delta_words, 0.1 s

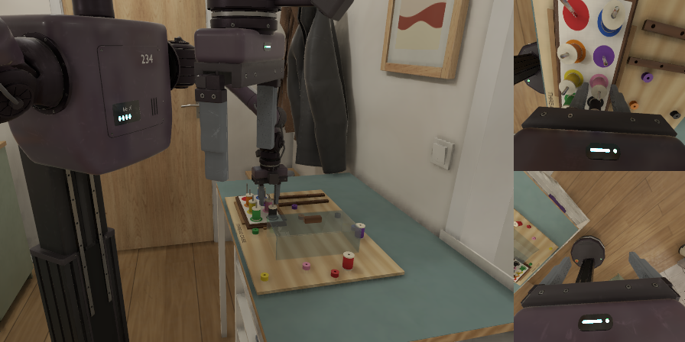R -12 109 368, 0 100 0, -40 0 -92, 110. L 46 498 1095, 0 100 0, 96 0 29, 40. Base. Camera 559, 0 34 94, 100 -1 0

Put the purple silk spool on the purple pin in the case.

R right 0 tipaway 0 L left 1 up 34 tipaway 0 B500500500
